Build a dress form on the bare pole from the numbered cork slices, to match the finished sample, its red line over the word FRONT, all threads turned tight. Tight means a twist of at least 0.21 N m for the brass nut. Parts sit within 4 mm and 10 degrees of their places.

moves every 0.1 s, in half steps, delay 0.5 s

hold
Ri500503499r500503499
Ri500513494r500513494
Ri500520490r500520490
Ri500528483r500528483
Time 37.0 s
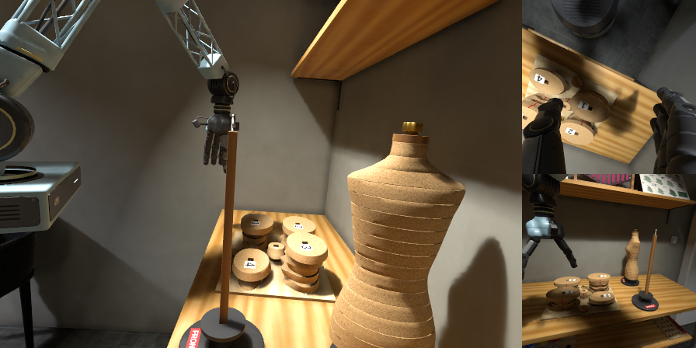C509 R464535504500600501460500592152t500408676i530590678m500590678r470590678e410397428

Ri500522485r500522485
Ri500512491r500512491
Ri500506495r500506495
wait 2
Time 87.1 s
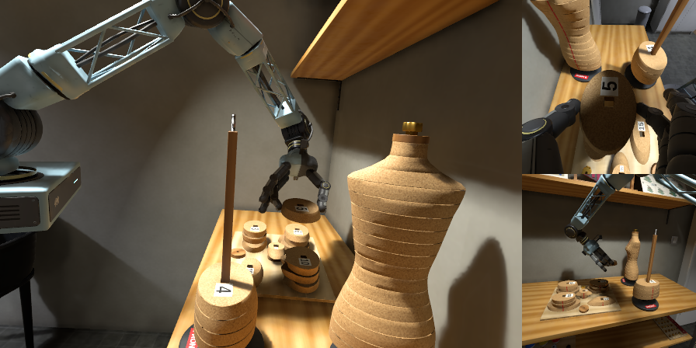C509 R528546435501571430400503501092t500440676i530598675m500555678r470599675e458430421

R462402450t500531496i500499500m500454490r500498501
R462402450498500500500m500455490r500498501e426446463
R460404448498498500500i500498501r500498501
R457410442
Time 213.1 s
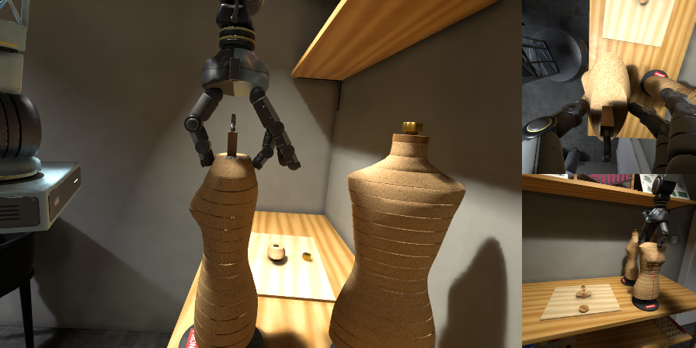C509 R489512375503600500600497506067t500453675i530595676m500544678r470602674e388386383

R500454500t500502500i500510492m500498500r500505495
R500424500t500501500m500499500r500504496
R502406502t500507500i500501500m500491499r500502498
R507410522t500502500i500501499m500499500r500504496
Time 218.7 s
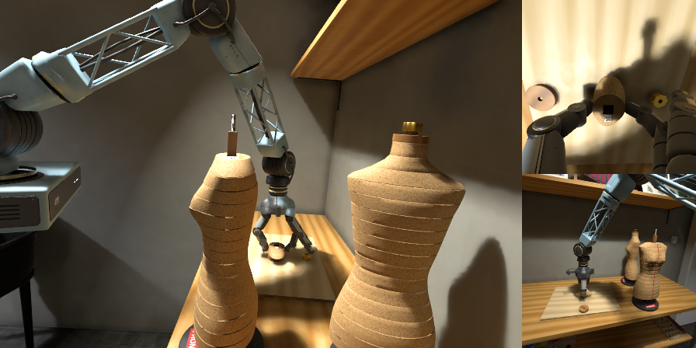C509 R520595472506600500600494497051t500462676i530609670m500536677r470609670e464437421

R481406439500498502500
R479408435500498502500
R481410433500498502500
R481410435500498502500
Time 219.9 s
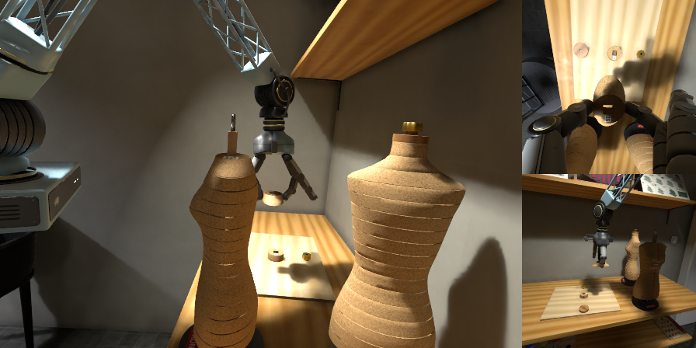C509 R511542444507600500600493500051t500462676i530609670m500536677r470609670e433404394

R479410433
R481410435500498502500
R481410433
R479412429500498502500
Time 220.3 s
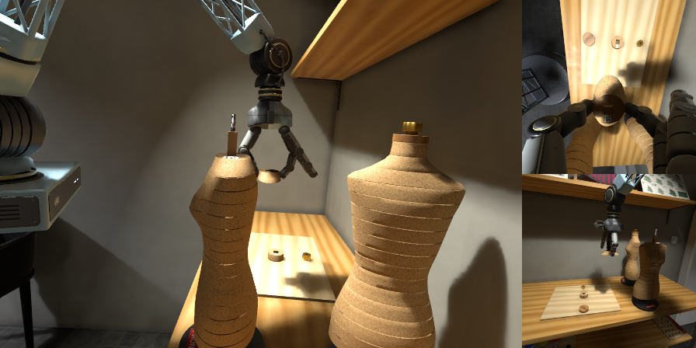C509 R507524431507600501600493501051t500462676i530609670m500536677r470609670e417395387

R477418425
R476426417
R474440409498498502500
R470452403
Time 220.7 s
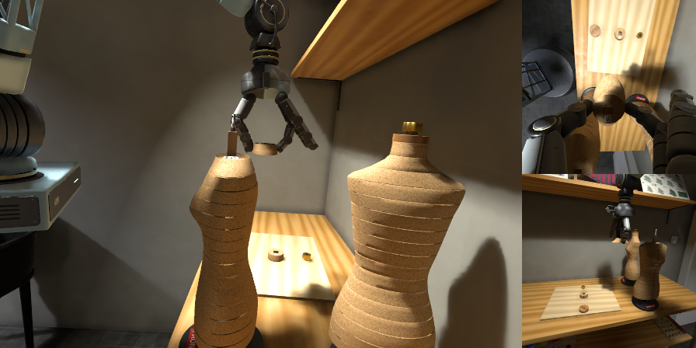C509 R502506418507600501600493502051t500462676i530609670m500536677r470609670e400388386

R467468398500498502500
R467480400
R472492411
R479498431
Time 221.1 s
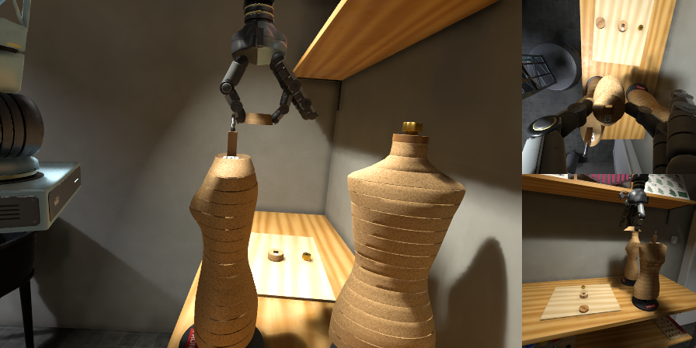C509 R497490402507600501600493503051t500462676i530609670m500536677r470609670e386385388

R488500461
R495500484
R500500498498498500500
hold
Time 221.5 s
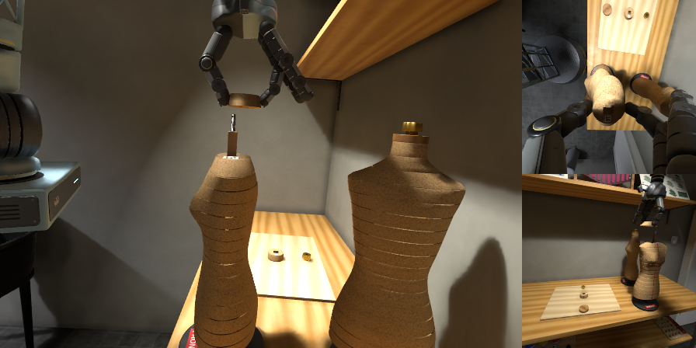C509 R491484382506600501600494505051t500462676i530609670m500536677r470609670e377384390

hold
R498526500t500521494m500469490
R498552500t500522494m500467490
R498560500m500466489
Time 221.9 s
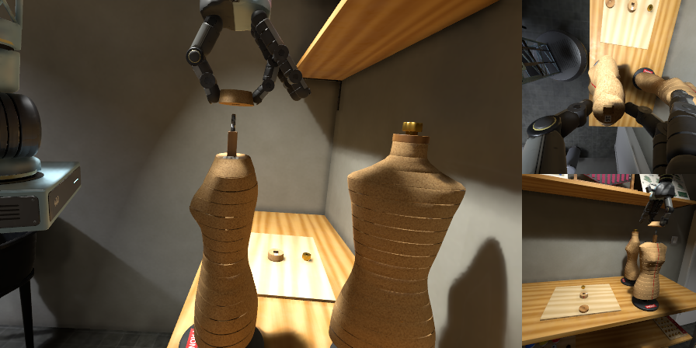C509 R488484375506600501600494505051t500462676i530609670m500536677r470609670e375383390

R498550500
R498546500
R498548500
R500550500m500468490
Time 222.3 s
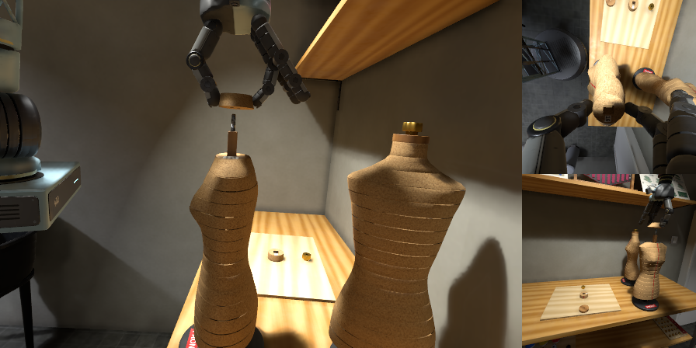C509 R488487375506600500600494506050t500462676i530609670m500536677r470609670e375383390

R500546500t500516496m500475493
R500532500t500506499m500491498
R500518500t500499500m500500501
Rm500501500
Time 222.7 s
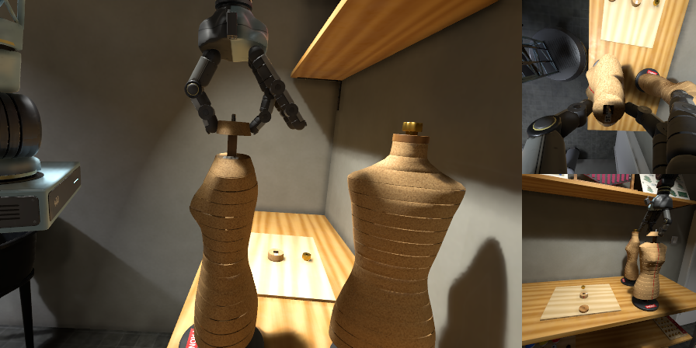C509 R488498375506600500600494506050t500462676i530609670m500536677r470609670e379384388

Rt500499500
Rt500499500m500500499
Rt500497500m500502500
Rt500493500i500505496m500506500r500505496
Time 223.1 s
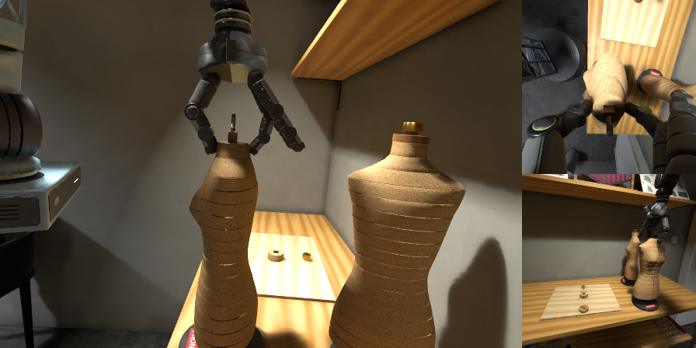C509 R488506375506600500600494506051t500462676i530609670m500537678r470609670e383384386

Rt500491500i500508494m500509500r500508494
R500500500t500494500i500508494m500506500r500508494
R500494500i500511491r500511491
R500476500i500509493r500509493
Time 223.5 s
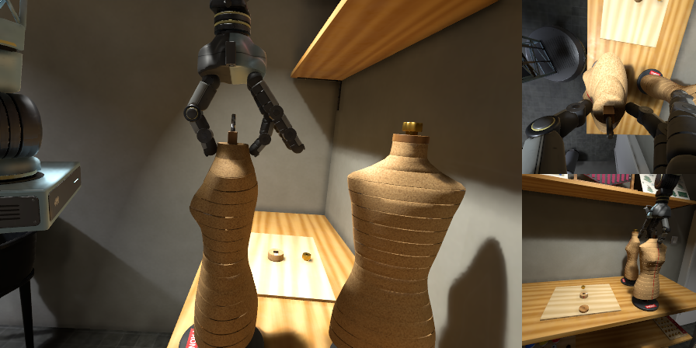C509 R488507375506600500600494506055t500460676i530609670m500539678r470609670e383384386

R500450500t500502500i500507494m500498500r500507494
R500422500m500497500
R504412508500502500500t500507499i500499501m500489499r500499501
R512444537500510500500t500501500i500502498m500499500r500501498
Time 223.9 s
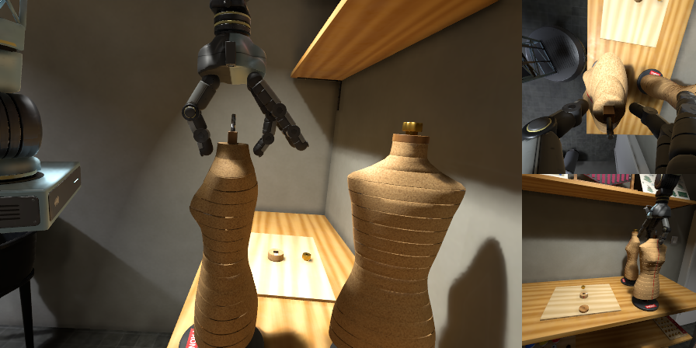C509 R488507375506600500600494506070t500453676i530616664m500546678r470616664e383384386

R521492567500516502500t500506500i500500499m500492500r500500499
R528536585500518502500t500499501i500502498m500504501r500503497
R530558589500520500500i500504497r500503497
R526568589500520500500r500503497
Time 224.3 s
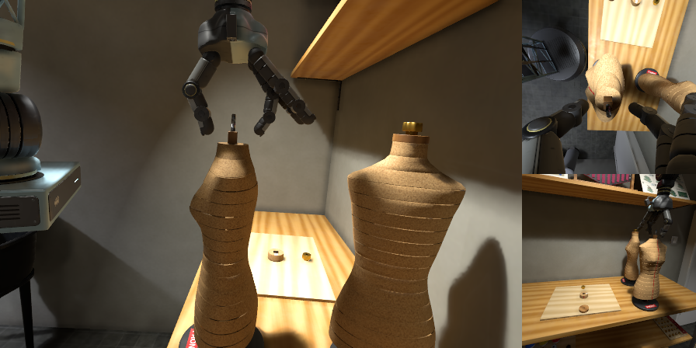C509 R488495375507600500600493506067t500454676i530623658m500544678r470623658e379384388

R526570589502520500500i500503497m500502500r500503497e565512479
R528570587502518500500t500499500r500503497e571516479
R528568585502520500500r500506495
R526568587502518500500
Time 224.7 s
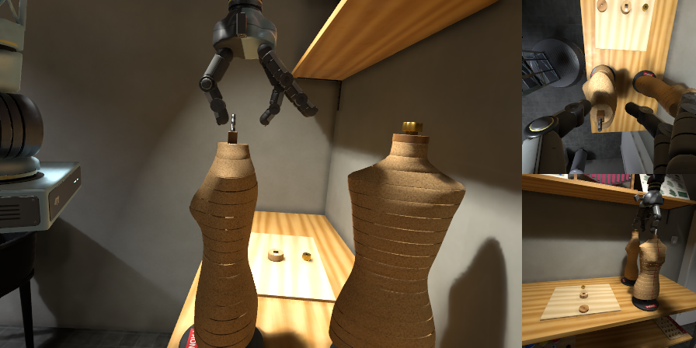C509 R493495388506600499600494495059t500457676i530621661m500540678r470620661e380384389

R526570587500518500500r500505496
R526574583500518500500r500503497
R526576581502518500500
R524578579502518500500
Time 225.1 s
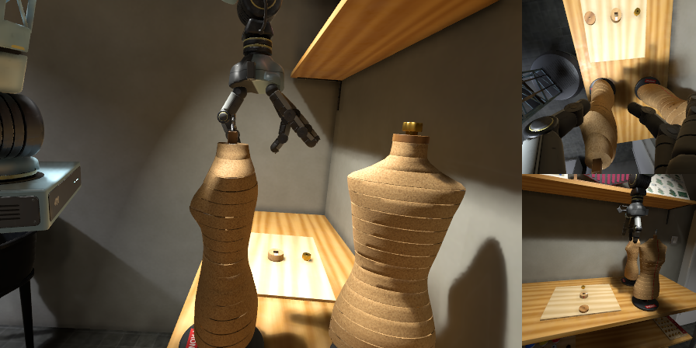C509 R498509406505600499598495481064t500456676i530625657m500543678r470618662e393386385

R522578577502518500500
R523580575502516500500
R523584575502516500500e579546534
R523586571500516500500e576550538
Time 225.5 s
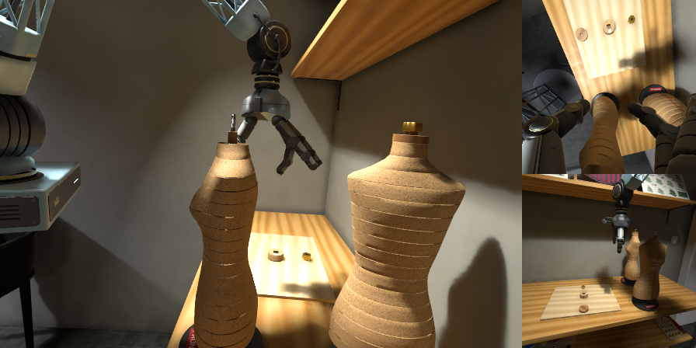C509 R504523423503600498594496467064t500455676i530625657m500543678r470624658e410392386

R521586569500516500500
R521586569502514500500
R521588567502514498500
R521590563502516498500
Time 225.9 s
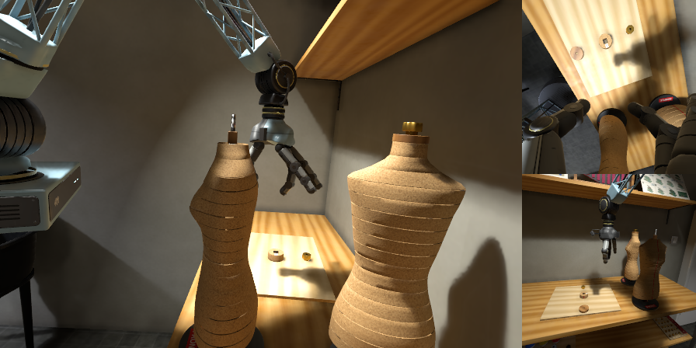C509 R508539439502600499590498456064t500455676i530625657m500543678r470625657e427399392

R521590565502516500500
R519590563502514500500e556566553
R519586559502512498500e550566550
R516574547500510498500e538556544
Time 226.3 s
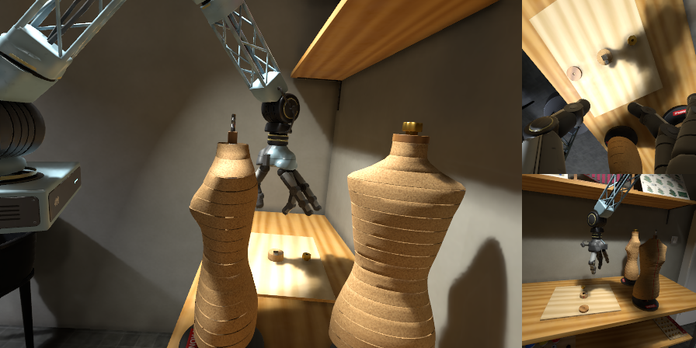C509 R513557453500600499584499446064t500455676i530625657m500543678r470625657e442410401

R511558533500508498500
R505532514
R502510502
hold
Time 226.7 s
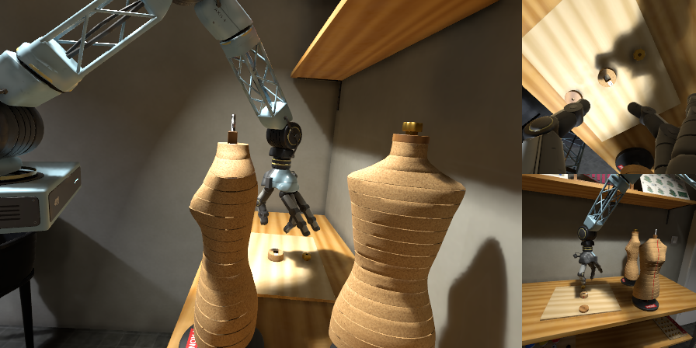C509 R517575467499600499578500438064t500455676i530625657m500543678r470625657e455423412

hold
R500506500
R502538496
R504570494500502500500t500502500m500498500
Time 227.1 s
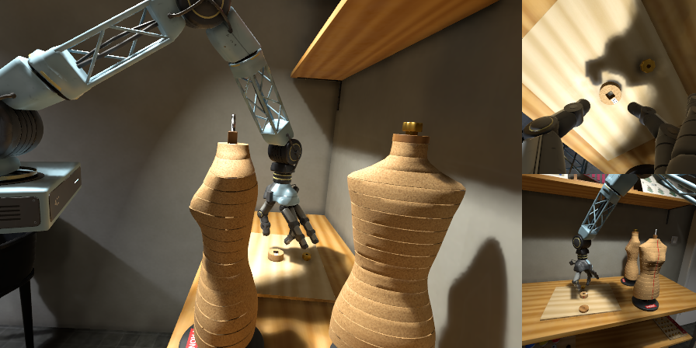C509 R519586472500600499575500434064t500455676i530625657m500543678r470625657e461433420

R504576496t500503499i500499501m500496499r500499501
R502558498t500502500i500500501m500499500r500500501
R498532498t500504500m500496500
R500516498t500507500m500494500
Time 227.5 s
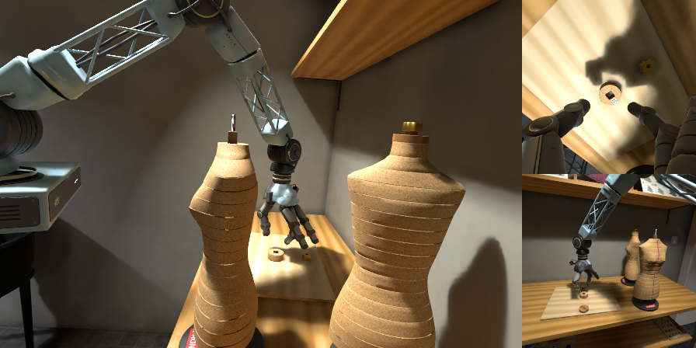C509 R519586472500600500575500434064t500455676i530625657m500543678r470625657e461433420

R500506500t500505500m500490500
Rt500505500m500495500
R500500500t500501500m500499500r500501499
Rt500506499i500499500m500492498r500499500
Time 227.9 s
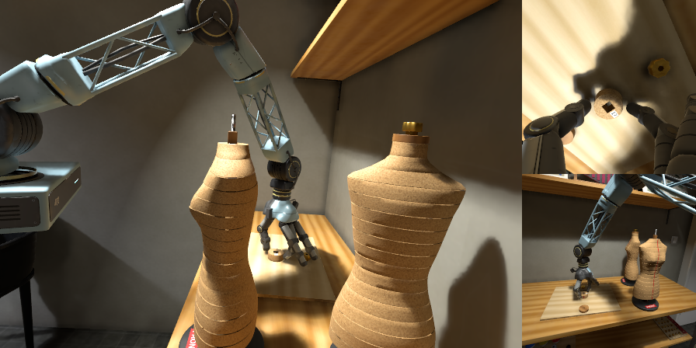C509 R520600472500600499575500433060t500457676i530625657m500541678r470625657e466441423

Rt500512497i500496504m500482495r500496503
Rt500516496i500492506m500476493r500493506
Ri500492506r500493505
R500488500t500516496i500492506m500476493r500494504
R500466500i500492505r500495503
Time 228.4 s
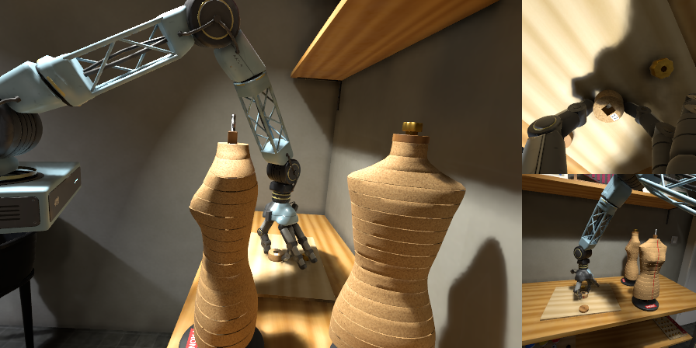C509 R520601472500600500575500433050t500462676i530624658m500535678r470624658e466442424

R498436496i500492505r500492505e479458475
R497410488t500516496i500492505r500492505
R493398472i500492505r500492505
R488396457
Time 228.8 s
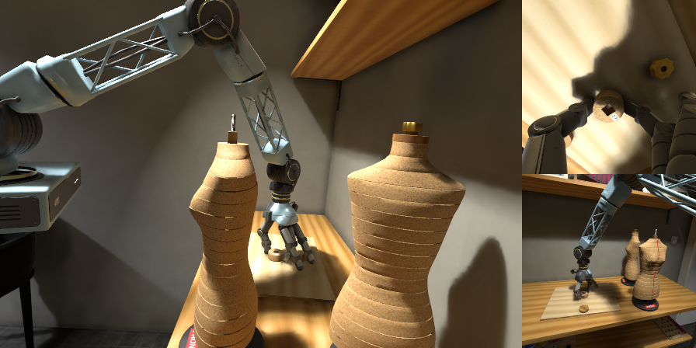C509 R520601472500600500575500433047t500463676i530615665m500534678r470614666e466442424

R482402445500498502500
R481404439
R479406435500498502500e445434437
R479406435500498502500e441438437
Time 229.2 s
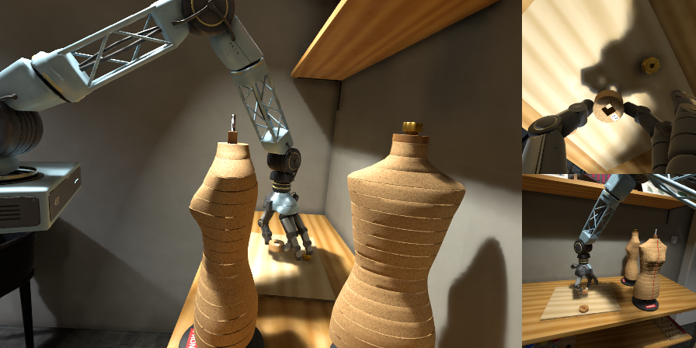C509 R519590471500600500575499433047t500463676i530606671m500534678r470606671e462435420

R479406435500498502500e439442443
R481406437500498502500
R481404435
R481404435500498502500
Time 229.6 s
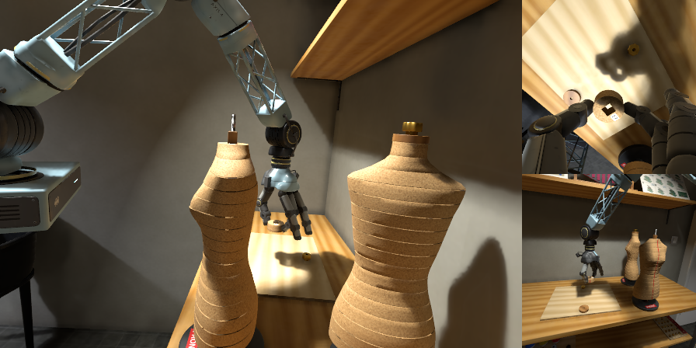C509 R516570461501600500575500434047t500463676i530600675m500534678r470601674e451420410

R481406435
R481406435500498502500
R479406435500498502500
R479406435
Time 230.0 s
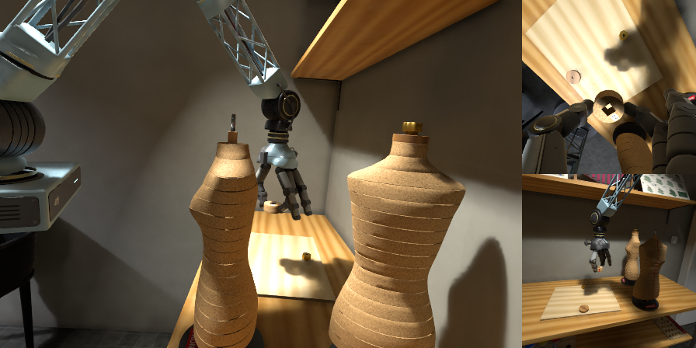C509 R512551447501600500576499435047t500463676i530600675m500534678r470601674e438407399

R481406435498498502500
R481406435
R481406435500498502500
R481406433500498502500
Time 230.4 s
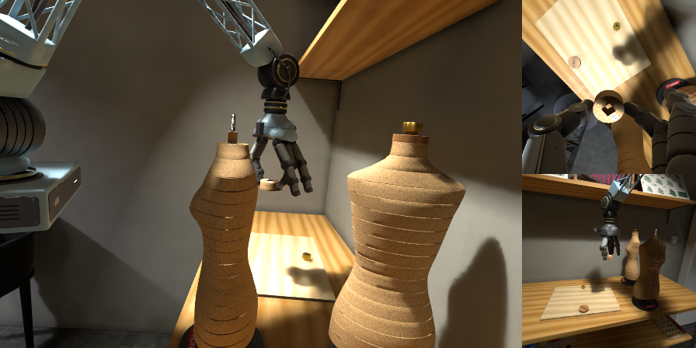C509 R508531434501600500577500436047t500463676i530600675m500534678r470601674e422397392

R479410429500498502500
R477416425500498502500
R474426415
R472440407500498502500
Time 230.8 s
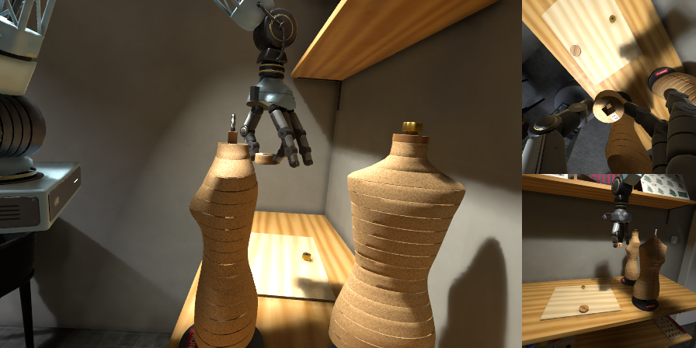C509 R503512421501600500578499437047t500463676i530600675m500534678r470601674e406390389

R469456398
R467472396498498502500
R468484402498498502500
R474494417
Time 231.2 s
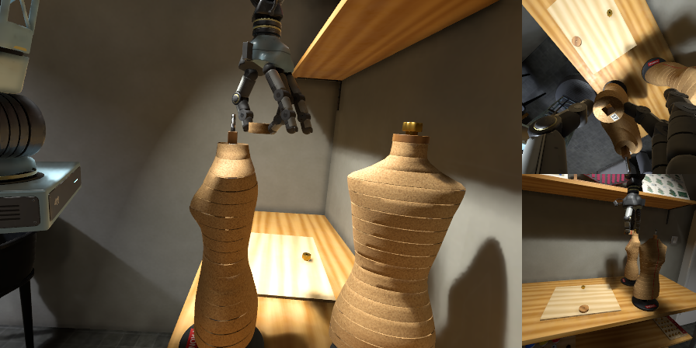C509 R499494407501600500579500438047t500463676i530600675m500534678r470601674e392386389

R483500443
R491500474
hold
hold
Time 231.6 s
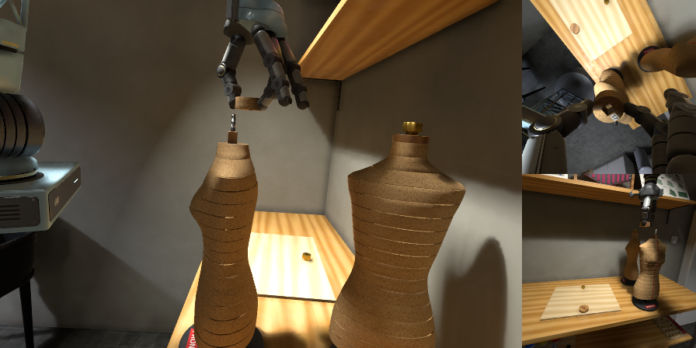C509 R492485387500600501579500439047t500463676i530600675m500534678r470601674e382384389

hold
R500528498t500519495m500473491
R498552500t500522494m500468489
R498562500m500467488r500499500
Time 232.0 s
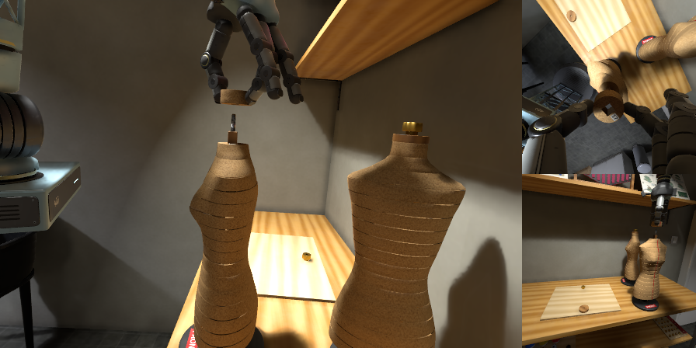C509 R488484375500600500580500440047t500463676i530600675m500534678r470601674e379384389

R498552500
R498546500m500467489r500499500
R500542500t500516496m500475493r500499500
R500530500t500506499m500491498
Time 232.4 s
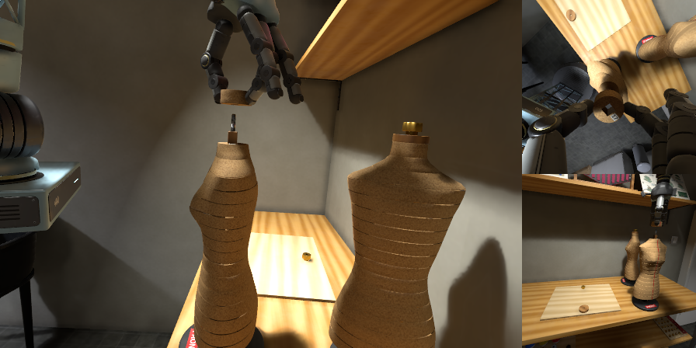C509 R488485375500600500580500440047t500463676i530600675m500534678r470601674e379384389

R500516500t500499500m500500501r500501500
R498506500m500501500
R500504500t500499500
Rm500500499
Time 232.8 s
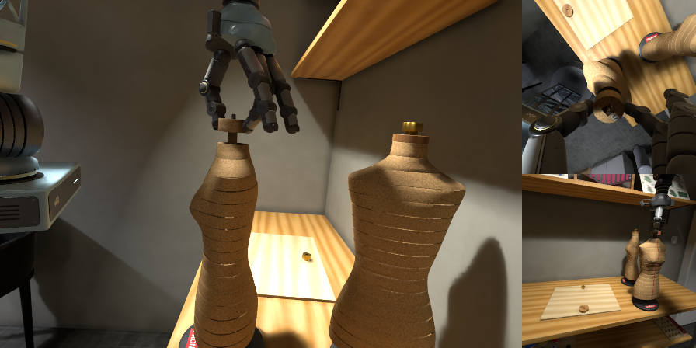C509 R488497375500600500580500440046t500464676i530600675m500534678r470599674e383385387

Rt500497500m500502500
Rt500493500i500508495m500506500r500508495
Rt500490500i500514491m500509500r500514491
Rt500494500i500515490m500506500r500519487
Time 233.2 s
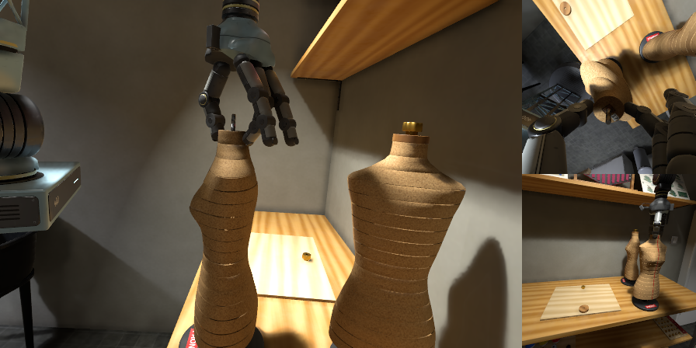C509 R488501375500600500580500440050t500462676i530600675m500536678r470600674e384385387

R500494500i500514490r500515489
R500474500i500512491r500511492
R500450504500498500500t500498500i500509493m500502500r500506495
R499432514500494500500t500497500m500503500r500503497
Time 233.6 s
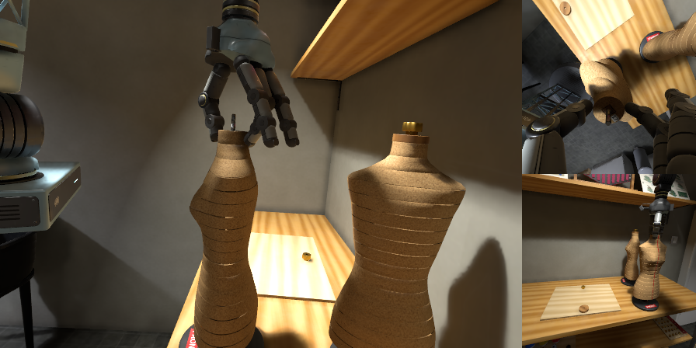C509 R488501375500600500580500440058t500458676i530604672m500540678r470604672e384385387

R501438532500490500500i500502498r500501499
R499488558500484500500r500503497
R500542580500476500500
R500574594500472502500i500503497
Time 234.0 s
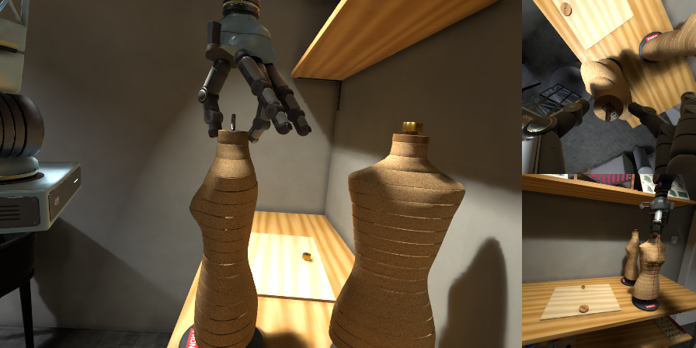C509 R488498375500600500580500440066t500454676i530621660m500544678r470623659e384385387

R500576594502472500500
R498574594502474500500
R496572594502474500500e540508494
R498574594500472500500e548510492
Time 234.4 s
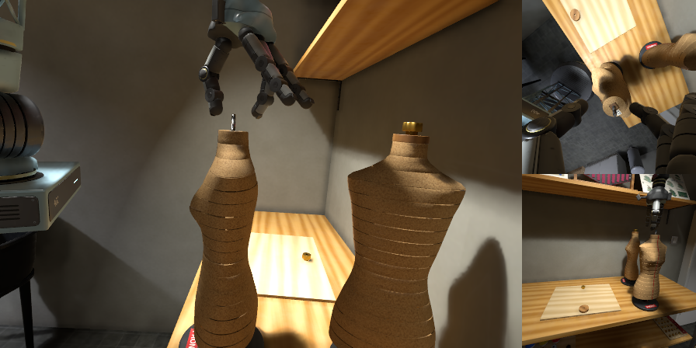C509 R488491383500600500585500447071t500452676i530622659m500546678r470622660e379384389

R500576590500472498500e554512494
R498576590502474498500
R498578590502476500500
R500580586502476500500
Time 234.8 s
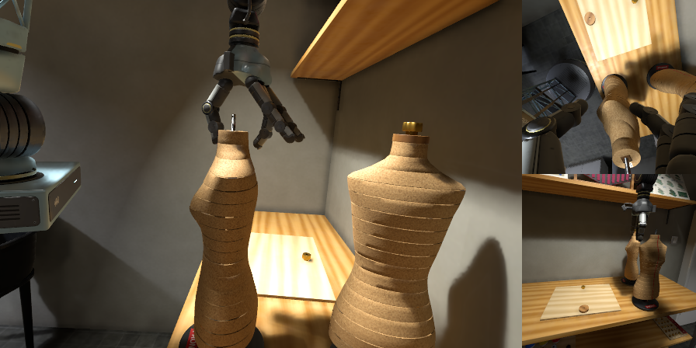C509 R488506402500600500593500464072t500451676i530622659m500546678r470622659e386385390

R500584584502474498500
R498586582502476498500
R496588580502476498500
R499590576502478500500
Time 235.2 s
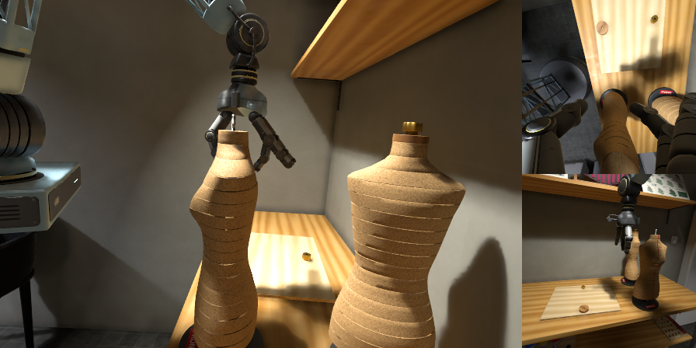C509 R488522421500600499598500483072t500451676i530622659m500546678r470622659e397387389

R499592574502478498500
R499592572500478498500e584550538
R499594572500478498500
R499596570502480498500
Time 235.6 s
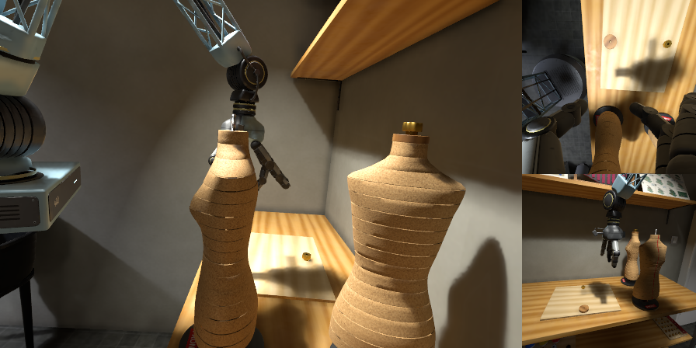C509 R488539438500600499600500500072t500451676i530622659m500546678r470622659e413393391

R499596568502480498500
R499594568500480498500
R501590564500482498500
R500580550502486498500
